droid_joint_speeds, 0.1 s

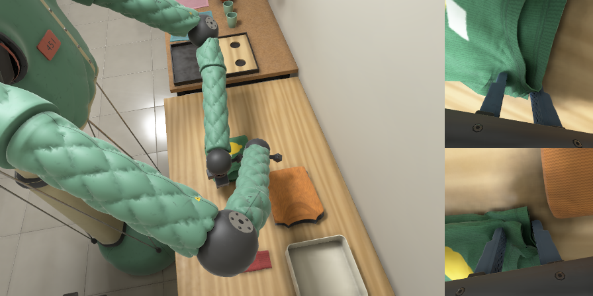R joints 68 31 -117 95 71 -43 -118, 635 -72 18, -4 22 -97, 17 -96 -22, 36. L joints 53 13 -105 95 53 -86 102, 502 -97 18, -4 22 -97, 17 -96 -23, 32. Torso joints 930. Base. Camera 533 -663 1073, -1 56 -83, 99 -9 -6

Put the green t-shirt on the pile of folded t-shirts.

[-0.03, 0.03, 0.04, -0.01, 0.08, 0.10, -0.10, 0.70, 0.00, -0.01, -0.02, -0.01, 0.01, -0.07, 0.02, 0.73, 0.000, 0.000, 0.000, 0.00]
